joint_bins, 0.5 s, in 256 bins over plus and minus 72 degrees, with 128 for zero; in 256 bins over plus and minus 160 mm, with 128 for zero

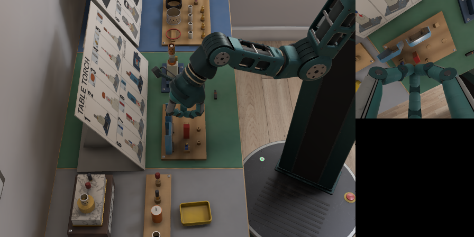R joints 49 11 106 7 -76 158, 356 -334 139, -6 -13 -99, -87 50 -1, 0, tips 0 -10 150, 7 4 150, -7 4 150. Torso joints 822. Base. Camera 1082 65 1209, -52 -30 -80, -48 88 -1

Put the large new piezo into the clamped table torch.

117 130 101 120 148 140 21 128 121 133 138 134 135 118 134 135 128 128 128 128
